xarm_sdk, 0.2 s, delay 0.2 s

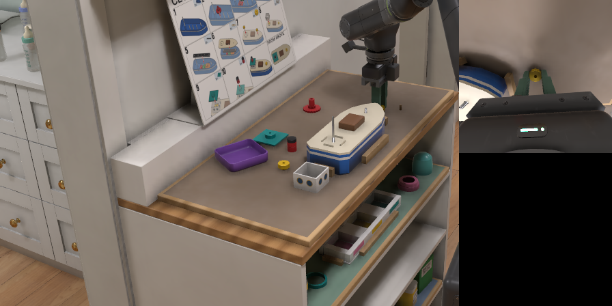R 447 -398 36, -1 0 -100, -12 -99 0, 23. Base. Camera -49 1303 857, 43 -77 -47, -89 -44 -8
arm.set_servo_cartesian([446.9, -397.7, 36.0, -179.8, 0.5, -6.9])
arm.set_gripper_position(179)
base.move(0.0, 0.0, 0.0)

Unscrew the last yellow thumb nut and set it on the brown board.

arm.set_servo_cartesian([447.4, -397.6, 34.3, -179.9, 0.1, -7.9])
arm.set_gripper_position(303)
